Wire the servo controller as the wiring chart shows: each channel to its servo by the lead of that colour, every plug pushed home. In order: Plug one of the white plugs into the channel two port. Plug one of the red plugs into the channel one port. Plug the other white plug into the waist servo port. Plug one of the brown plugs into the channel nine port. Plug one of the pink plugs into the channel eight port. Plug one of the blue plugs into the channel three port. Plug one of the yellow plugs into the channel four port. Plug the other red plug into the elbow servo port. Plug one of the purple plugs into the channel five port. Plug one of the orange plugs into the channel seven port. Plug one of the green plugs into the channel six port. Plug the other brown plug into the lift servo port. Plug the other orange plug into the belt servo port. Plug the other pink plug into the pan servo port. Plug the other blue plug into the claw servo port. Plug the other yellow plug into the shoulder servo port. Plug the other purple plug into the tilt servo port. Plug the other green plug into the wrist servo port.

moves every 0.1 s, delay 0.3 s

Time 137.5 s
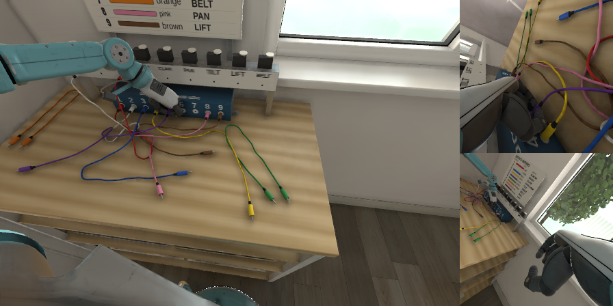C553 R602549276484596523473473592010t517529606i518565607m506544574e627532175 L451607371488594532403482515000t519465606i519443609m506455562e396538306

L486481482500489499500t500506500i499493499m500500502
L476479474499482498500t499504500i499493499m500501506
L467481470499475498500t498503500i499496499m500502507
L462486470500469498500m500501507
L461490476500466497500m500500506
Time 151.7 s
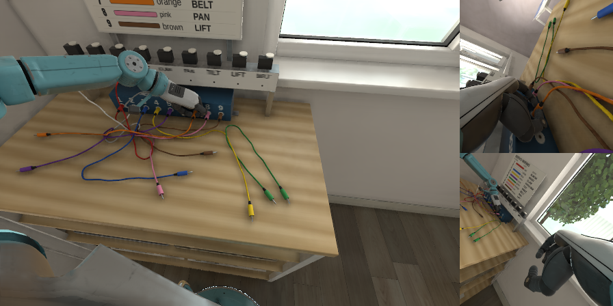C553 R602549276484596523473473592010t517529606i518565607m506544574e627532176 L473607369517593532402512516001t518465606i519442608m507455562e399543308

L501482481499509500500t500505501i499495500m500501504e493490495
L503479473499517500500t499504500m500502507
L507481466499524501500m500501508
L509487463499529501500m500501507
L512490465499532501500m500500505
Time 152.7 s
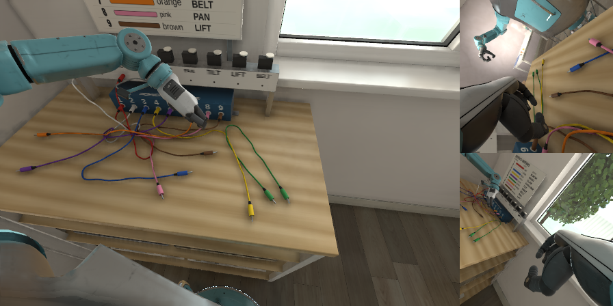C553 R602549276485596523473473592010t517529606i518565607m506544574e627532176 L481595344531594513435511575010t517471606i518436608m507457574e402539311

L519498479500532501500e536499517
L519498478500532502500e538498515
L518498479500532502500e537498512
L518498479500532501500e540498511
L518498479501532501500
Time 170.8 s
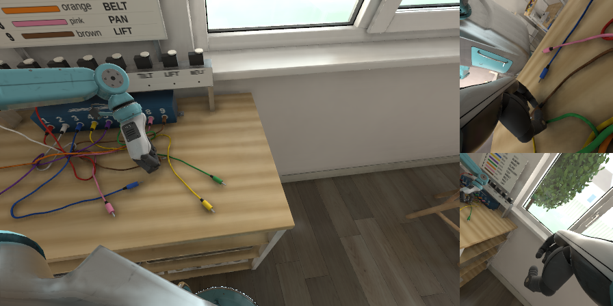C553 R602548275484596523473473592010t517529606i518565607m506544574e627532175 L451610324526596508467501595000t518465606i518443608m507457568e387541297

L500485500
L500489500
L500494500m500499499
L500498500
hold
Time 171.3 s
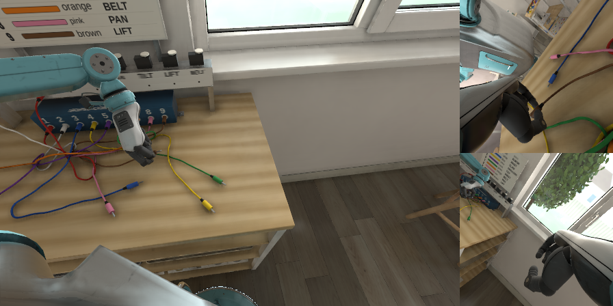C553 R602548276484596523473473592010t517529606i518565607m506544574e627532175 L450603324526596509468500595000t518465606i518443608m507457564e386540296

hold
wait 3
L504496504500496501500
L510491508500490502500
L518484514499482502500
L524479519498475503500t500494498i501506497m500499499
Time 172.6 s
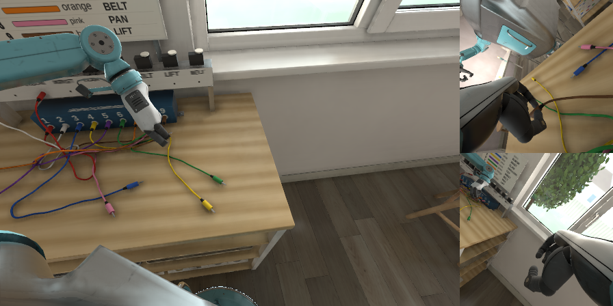C553 R602548275485596523473473592010t517529606i518565607m506544574e627532175 L461592334516598514431501573001t517465606i518444608m507455563e390537300

L515481525496468501500i502508495
L499490525496467501500t501490495i501509494
L486498525496469501500t501489494i501511493
L479504526497474500500t502487493e493498493
L480507528498480500500i502512492
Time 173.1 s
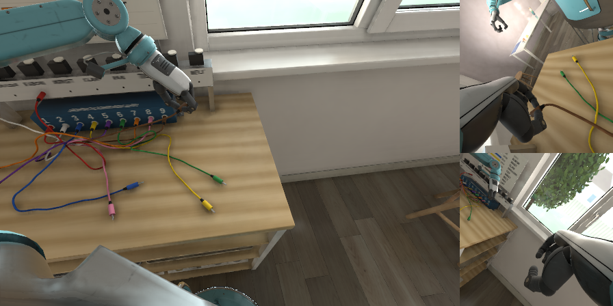C553 R602548275485596523473473592010t517529606i518565607m506544574e627532175 L472580347503599513403500522001t518465606i520444608m507455563e393533304

L486508528499489500500
L492509526499495500500
L496506521
L498504514
L499502507
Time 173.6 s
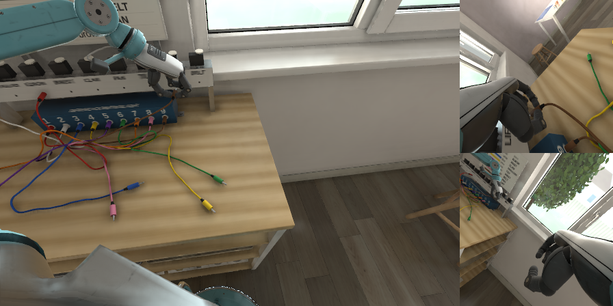C553 R602548276484596523473473592010t517529606i518565607m506544574e627532175 L463583362499600508401500486000t518464606i522444608m507455563e393534304

hold
hold
hold
hold
hold
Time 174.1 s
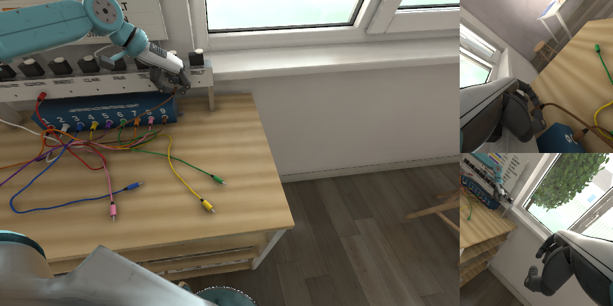C553 R602548276484596523473473592010t517529606i518565607m506544574e627532175 L462585367499600508401500485000t518464606i522444608m507455563e395534306

hold
hold
hold
hold
L500500501501496500500t503487493i499513491
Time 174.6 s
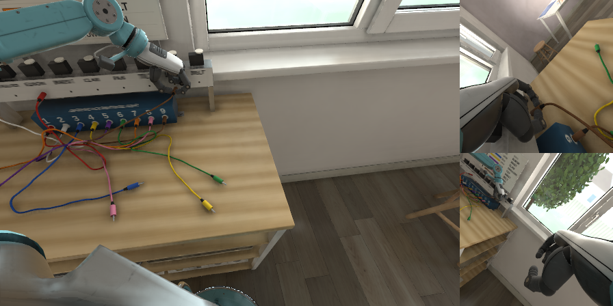C553 R602548276484596523473473592010t517529606i518565607m506544574e627532175 L462585367499600509401500485000t518464606i522444608m507455563e395534306

L499500501503492501500
L499500501504491501500
L499500502503492500500
L499500501502495500500
hold
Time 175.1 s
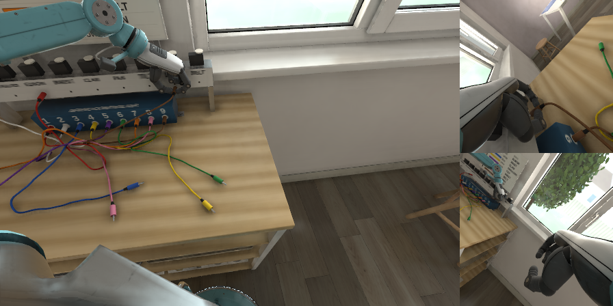C553 R602548276484596523473473592010t517529606i518565607m506544574e627532175 L462585367497599511402500478000t518464606i521444608m507455563e393534304

L500500500500499500500
hold
hold
L502502501
L503503501
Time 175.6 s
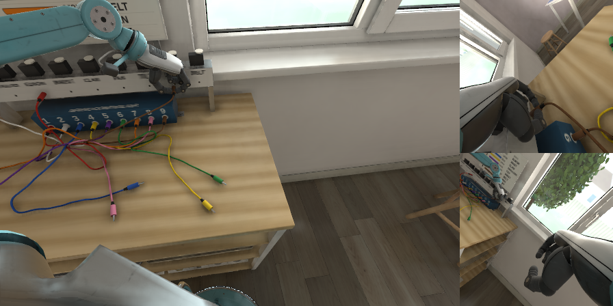C553 R602548276484596523473473592010t517529606i518565607m506544574e627532175 L461585367497599513404501472000t518464606i520444608m507455563e392534303

L502502502
L500500502
L500500503
L500500503
L500500503502501501500
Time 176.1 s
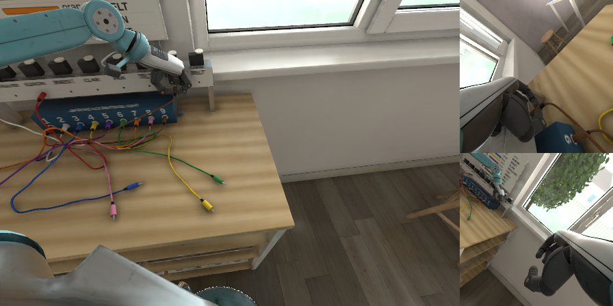C553 R602548276484596523473473592010t517529606i518565607m506544574e627532175 L462586368497599513404501472000t518464606i520444608m507455563e393534304

L499499503504502501500
L499499503503502501500
L499500502502501500500
L500500501501501500500
hold
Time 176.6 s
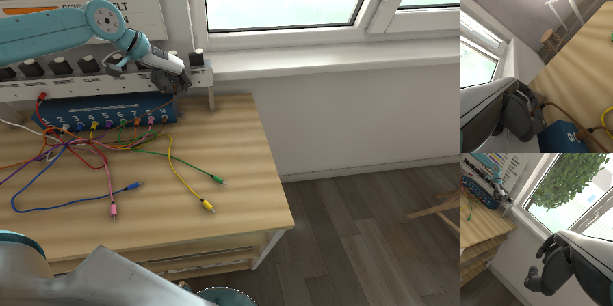C553 R602548276484596523473473592010t517529606i518565607m506544574e627532175 L461585370496599516403500474000t519464606i520444608m507455563e393534304

hold
hold
L499498501506504501500t503485492i501514490
L499497501511508502500t504480488i503518486
L499496502510506502500i503519486
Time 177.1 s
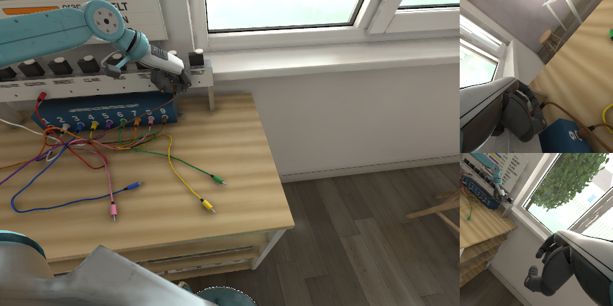C553 R602548276484596523473473592010t517529606i518565607m506544574e627532175 L461585370496598518403501475000t519465606i520444608m507455563e393534304

L499497504506503501500t503479487
L498497506
L497497507
L496497509
L496498510
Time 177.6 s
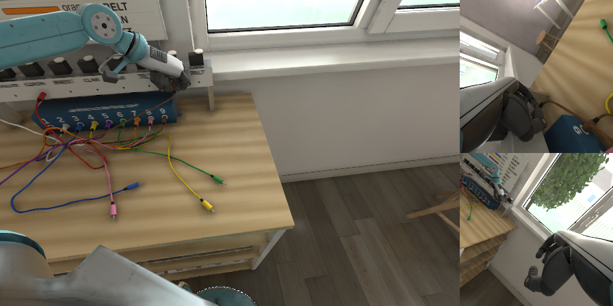C553 R602548276484596523473473592010t517529606i518565607m506544574e627532175 L461585371496595530401500484000t520464606i519444609m507455563e392535302

L496498509501499500500
L496499509
hold
Lt501481488
hold
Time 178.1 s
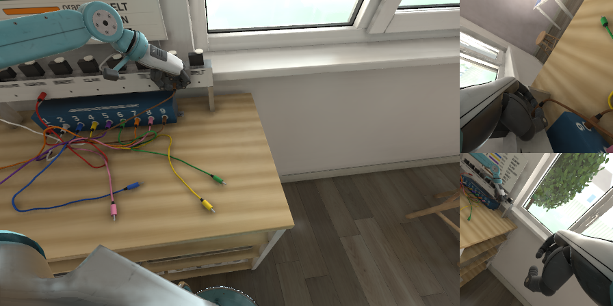C553 R602548276484596524473473592010t517529606i518565607m506544574e627532176 L461585373496595530401500485000t521464606i518444609m507455562e393535304

hold
L497498504504499500500
L498497503508499501500
L498497504
L497497506504499500500
L497497507
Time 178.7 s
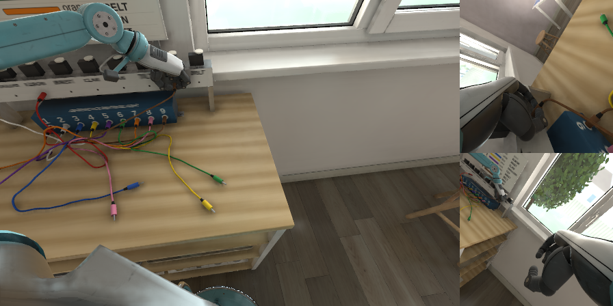C553 R602548276484596523473473592010t517529606i518565607m506544574e627532176 L461585373495594533401500485000t521464606i518444609m507455562e392535303

hold
L497497507
hold
Lt500481489i505520484
hold
Lt499485492i503516488
L499499504500499500500t500495498i501506497
L500500501t500501500i499500500e500496500
L500501500500500499500t500501500i499499500
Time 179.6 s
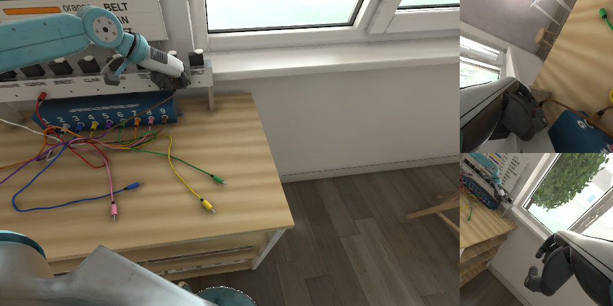C553 R602548276484596524473473592010t517529606i518565607m506544574e627532176 L461585373494593537401500485000t521464606i519444609m507455562e391535302

L500500499t500502500i499498500
L499495496t501502501i500497500
L498489490500498500500t500506500i500493499m500501502
L492485478500496500500t498507501i500493499m500501506
L484486466499493500500t497504500
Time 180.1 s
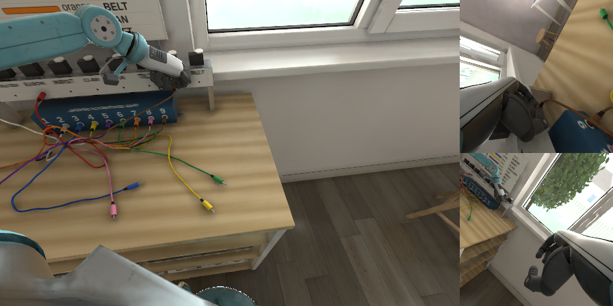C553 R602548276484596523473473592010t517529606i518565607m506544574e627532175 L461584372495593537401501485004t521467606i518441609m507455562e391534301

L477491457499490500500t497500500i499499500m500500506
L472497452499488500500m500500506
L468500452499487500500
L463502456498486500500t499499500m500500503
L457504466498484500500i500500499e481515447
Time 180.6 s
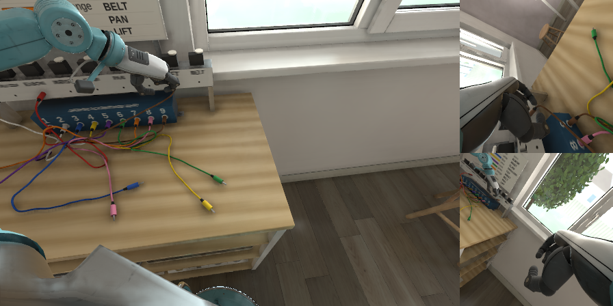C553 R602548276484596523473473592010t517529606i518565607m506544574e627532175 L452578354490593536404501471011t518472607i517435608m507456571e379536285

L451507476498482500500m500500501e486517448
L446508484498481499500e492516449
L442508488498481499500e496514452
L441509489498480500500
L442509489499480500500
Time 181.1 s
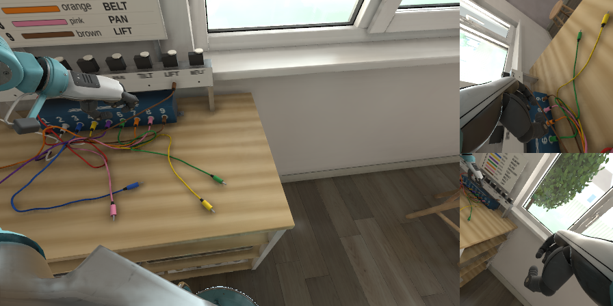C553 R602548276484596523473473592010t517529606i518565607m506544574e627532175 L428580337481594529418501443010t518471607i518435608m507456574e370545257

L442508489499480500500e504507464
L441508489499480499500e505506467
L441508489499480499500e506506473
L441509489499480500500e506505478
Re500501501 L442509489499480500500e505504482
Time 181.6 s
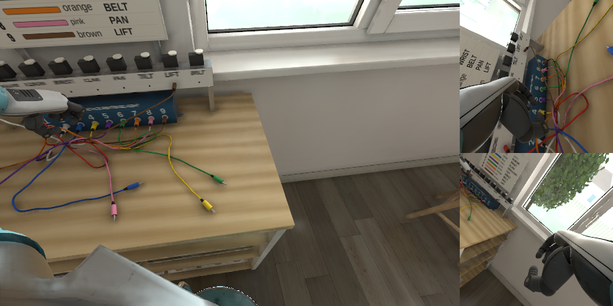C553 R602549276484596523473473592010t517529606i518565607m506544574e627532175 L396585330474595519444501417010t518471607i518435607m507456574e372550235

L442507489500480499500e504501486
L441508488500480499500e503501491
L442509489500480500500e502502495
L443509490500480500500e501502499
L442508489500480499500e500503502
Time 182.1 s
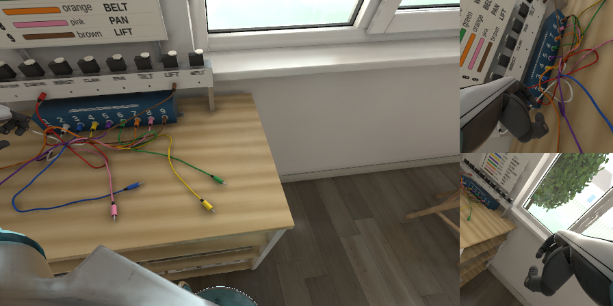C553 R602549276485596524473473592010t517529606i518565607m506544574e627532176 L364590324472596507477501403010t518471607i518435607m507456574e374552227

L443509488500481499500
L448510490500482500500
L456514490500485500500
L466518491500488500500
L478516494500492501500
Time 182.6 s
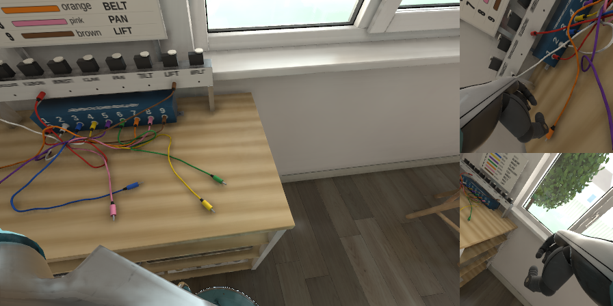C553 R602548275484596523473473592010t517529606i518565607m506544574e627532175 L334594316473596497513500401010t518471607i518435607m507456574e374552227

L488511497500495501500
L495505499
L499502500
L500501500
hold
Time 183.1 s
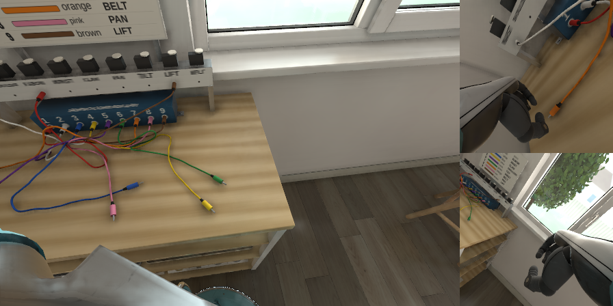C553 R602548275484596523473473592010t517529606i518565607m506544574e627532175 L323601313474596493527500404010t518471607i518435607m507456574e374553229

hold
L505507501500501500500e501506498
L509514502e504510498
L509519502500501500500e503509498
L507520501500502500500
L504517501
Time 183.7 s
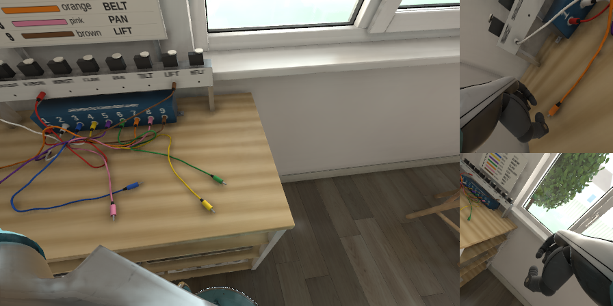C553 R602548276484596523473473592010t517529606i518565607m506544574e627531175 L324604313473596493526500403010t518471607i518435607m507456574e374555229

L502511501
L501505500
hold
L500500500
hold
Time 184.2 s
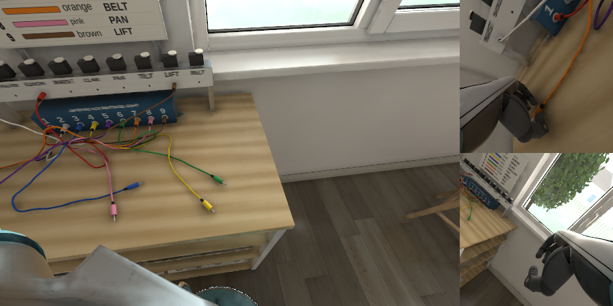C553 R602548276484596523473473592010t517529606i518565607m506544574e627532175 L327612314473596494524500403010t518471607i518435607m507456574e375558229

Lt500497500i500502500
Lt500495500i500505501
hold
L500501500i501505500
Li501506500
Lt500499500i501506500
Lt500502499i500501499
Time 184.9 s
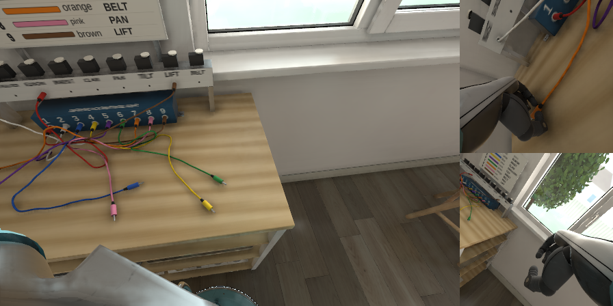C553 R602548276484596523473473592010t517529606i518565607m506544574e627532175 L327612314473596494524500403004t518466607i518439609m507456574e375558229

Lt501497497i501504496m500500499
Lt501491495i501508494m500500497
Lt501488494i502510494
Lm500500497
Lt501488494i502512494m500500497
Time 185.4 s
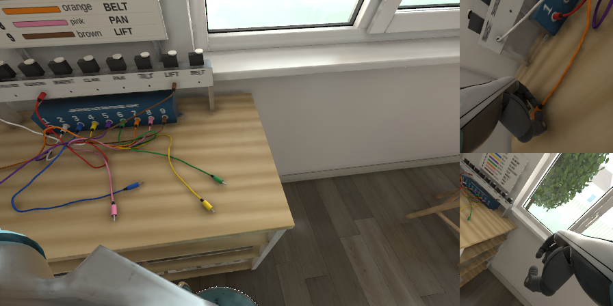C553 R602548276484596523473473592010t517529606i518565607m506544574e627532175 L327612314473596494524500403001t518466606i519444607m507456573e375558229

Lm500500497
Lt501488494m500500497
L500500500i497511493m500500497
hold
L500499500t504488494m500500497
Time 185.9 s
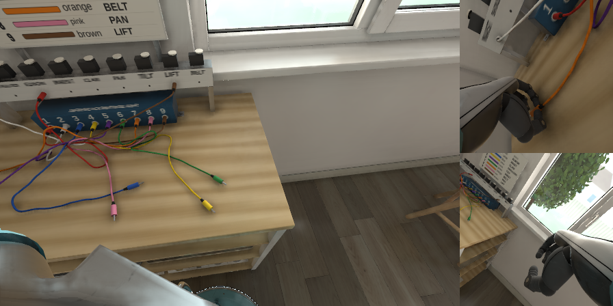C553 R602548276484596523473473592010t517529606i518565607m506544574e627532175 L327612314473596494524500403000t517465605i524445608m507456569e375558229

L500495500
L500489500
L500482500i500512492m500499498
L500478500
L500480500
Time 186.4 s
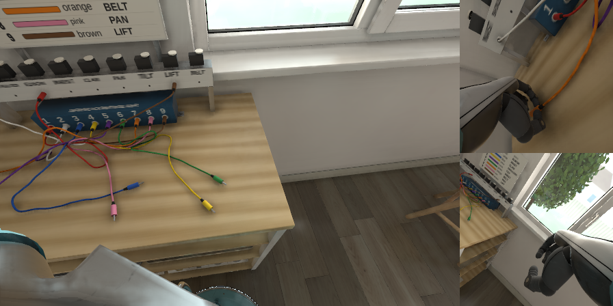C553 R602548276484596523473473592010t517529606i518565607m506544574e627532175 L327611314473596494524500403000t517464605i521444608m507456564e375557229

L500486500
L500493500
hold
hold
hold
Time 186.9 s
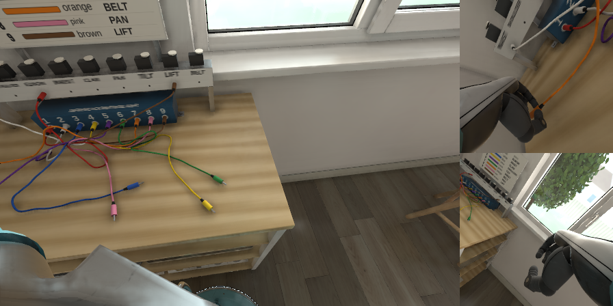C553 R602548276484596523473473592010t517529606i518565607m506544574e627532175 L327602314473596494524500403000t518465606i519445608m507455563e374553228

hold
hold
hold
hold
hold
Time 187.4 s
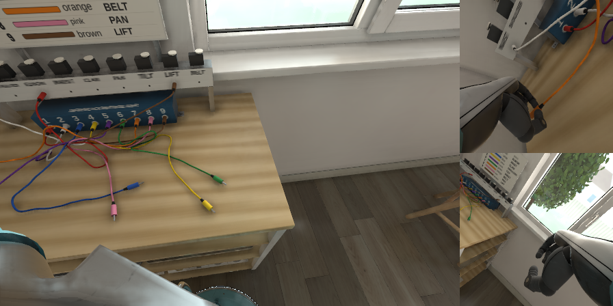C553 R602548276484596523473473592010t517529606i518565607m506544574e627532175 L327602314473596494524500403000t518465606i519445608m507455563e374553228

hold
hold
hold
hold
L508497503500502500500e501503499
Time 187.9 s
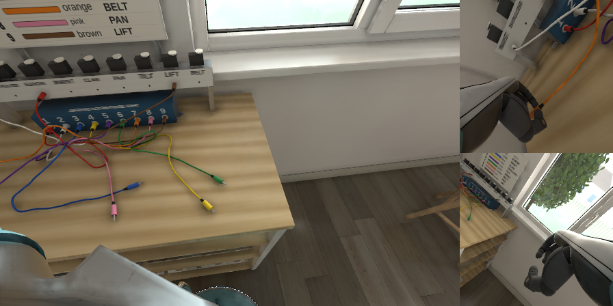C553 R602548276484596523473473592010t517529606i518565607m506544574e627532175 L327602314473596494524500403000t519464606i519445608m507455563e374553228

L518493505500506499500
L532488509500510499500
L543484512500514498500
L550481514500517498500e500498499
L553481515500518498500
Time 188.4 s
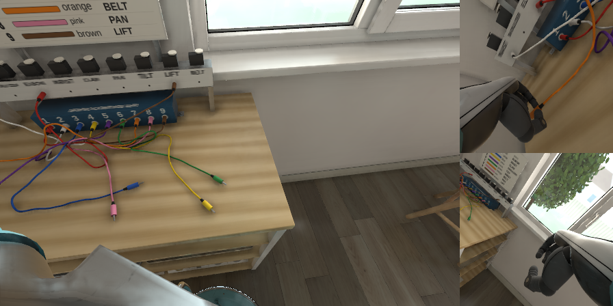C553 R602548276484596523473473592010t517529606i518565607m506544574e627532175 L335599316473596496516500401000t519464606i519445608m507455563e374553227

L554480516500518497500
L555480516499518497500
L555480516499518497500e495495516
L555480515500518497500e496499518
L554480516500518497500
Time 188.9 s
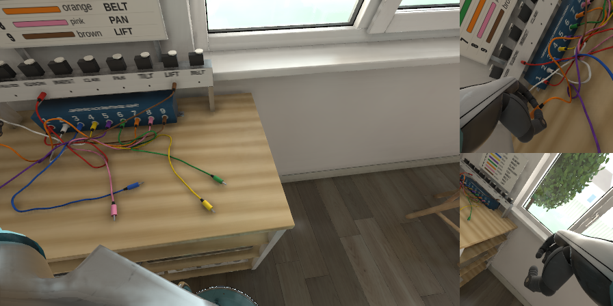C553 R602548276485596523473473592010t517529606i518565607m506544574e627532175 L363588325477597504484500401000t519465606i519445608m507455563e373550229

L555481516499518498500
L555481516499518498500
L555484515499518498500
L556490515499517498500e498494537
L557495515498517498500e500494539
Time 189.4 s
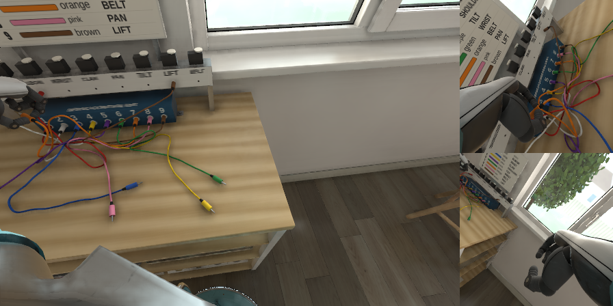C553 R602547275484596523473473592010t517529606i518565607m506544574e627532175 L392577333482598510452500412000t519465606i519445608m507455563e370546241

L557499515498518497500e502491540
L558502515499518498500e505490543
L558502516499517498500
L558502515499517498500
L558503515498517498500
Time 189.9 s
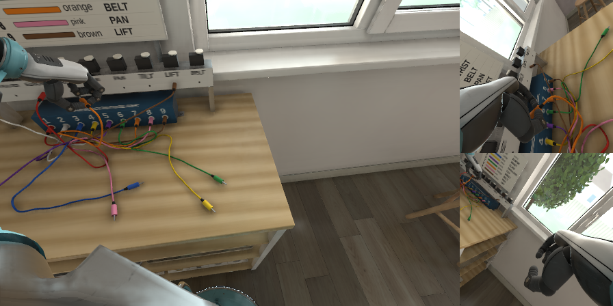C553 R602548276485596523473473592010t517529606i518565607m506544574e627532175 L423575342489599511426500432000t519465606i519445608m507455563e371542263

L558502515498517498500t501488494
L558502515499518499500
L558502515499518499500
L557502515498517499500
L554503516498516499500e540490541
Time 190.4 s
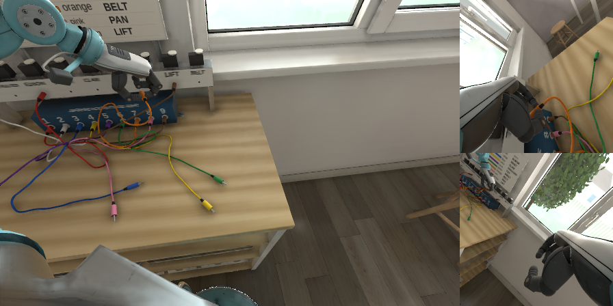C553 R602548276485596523473473592010t517529606i518565607m506544574e627532175 L454576351495599511409500459000t519465606i519445608m507455563e381535290

L543506518499513499500
L530509521500509499500
L515513524500505499500
L504513525
L498511519
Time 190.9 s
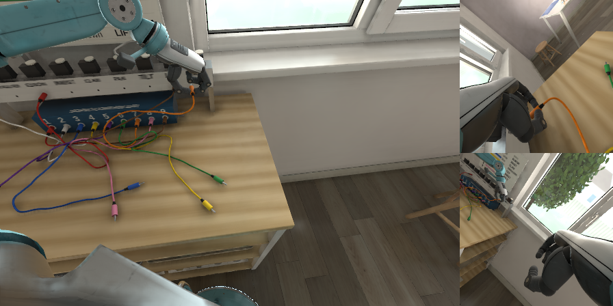C553 R602549276485596523473473592010t517529606i518565607m506544574e627532176 L479580360498600508401500484000t519465606i519444608m507455563e401533310

L498507512
L498504507501500500500
hold
L500500500
hold
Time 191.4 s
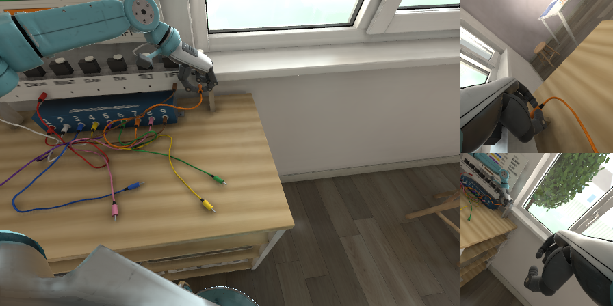C553 R602549276484596523473473592010t517529606i518565607m506544574e627532175 L480585369499600508401500486000t519465606i519444608m507455563e406535314

hold
hold
L500502501
L500504502
L500503503
L500501504
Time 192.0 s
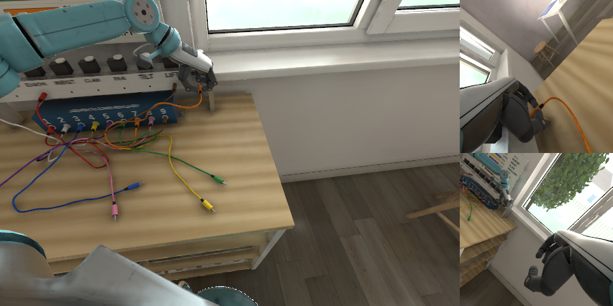C553 R602549276484596523473473592010t517529606i518565607m506544574e627532175 L480585369499600509401500486000t519465606i519444608m507455563e406535314

L499500504
L499500504
L499500504502500500500
L499500503504501500500
hold
